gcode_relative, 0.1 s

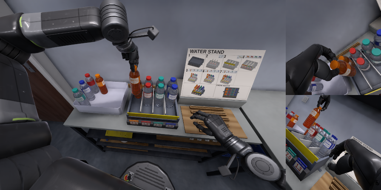R 386 -132 151, 52 48 -71, 52 48 71, 16, tips 15 31 124, 24 62 126, 6 62 126, -10 40 66, -21 39 60. L 469 203 331, 0 0 -100, -98 -21 0, 22, tips 15 -29 124, 24 -65 125, 7 -66 126, -10 -42 56, -22 -42 50. Base. Head 19 45. Camera 94 26 586, 63 23 -74, 32 -95 -2

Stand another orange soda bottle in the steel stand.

T1 G91 G1 X0.0 Y0.0 Z0.0 A0.0 B0.0 C0.0 S15.7
T2 G91 G1 X0.3 Y0.0 Z-18.1 A0.0 B0.0 C0.0 S7.0
